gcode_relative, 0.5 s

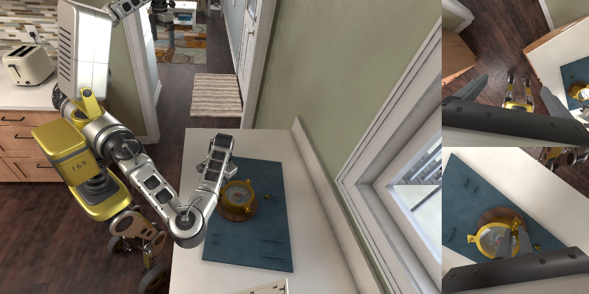R 279 -403 135, 0 0 -100, 4 100 0, 14. L 487 154 465, 0 0 -100, 0 -100 0, 110. Base. Camera -151 -737 846, 56 45 -69, 67 -74 6

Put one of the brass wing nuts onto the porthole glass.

T1 G91 G1 X-0.1 Y-0.2 Z-24.5 A0.0 B0.0 C0.0 S6.9
